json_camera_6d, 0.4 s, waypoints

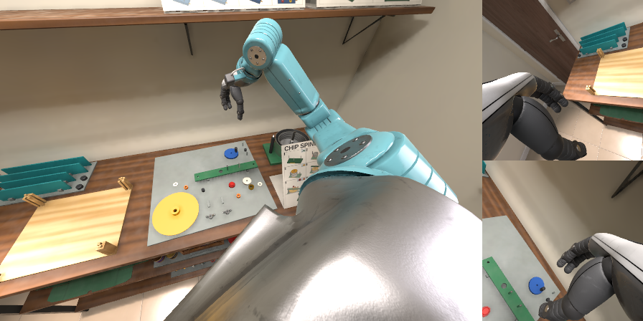R -26 -165 530, 0 68 74, -55 -61 56, 60, tips 15 9 125, 24 84 126, 6 84 125. L -558 251 95, 0 67 74, 89 33 -30, 60, tips 15 -9 125, 23 -84 126, 7 -85 126. Base. Head -49 48. Camera 703, 0 -67 -74
{"right": {"position": [-0.026, -0.165, 0.530], "rotation": [-0.833, 0.408, -0.374, -0.553, -0.614, 0.563], "gripper": 0.060, "thumb": [0.015, 0.009, 0.125], "index": [0.024, 0.084, 0.126], "middle": [0.006, 0.084, 0.125]}, "left": {"position": [-0.558, 0.251, 0.095], "rotation": [0.447, -0.662, 0.602, 0.895, 0.330, -0.301], "gripper": 0.060, "thumb": [0.015, -0.009, 0.125], "index": [0.023, -0.084, 0.126], "middle": [0.007, -0.085, 0.126]}, "base": [0.000, 0.000, 0.000], "head": [-0.847, 0.831]}

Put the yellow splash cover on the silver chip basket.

{"right": {"position": [-0.026, -0.166, 0.530], "rotation": [-0.833, 0.407, -0.375, -0.553, -0.615, 0.562], "gripper": 0.060, "thumb": [0.015, 0.009, 0.125], "index": [0.024, 0.084, 0.126], "middle": [0.006, 0.084, 0.125]}, "left": {"position": [-0.558, 0.251, 0.095], "rotation": [0.447, -0.661, 0.603, 0.895, 0.329, -0.302], "gripper": 0.060, "thumb": [0.015, -0.009, 0.125], "index": [0.023, -0.083, 0.125], "middle": [0.007, -0.085, 0.126]}, "base": [-0.003, 0.003, 0.077], "head": [-0.847, 0.831]}
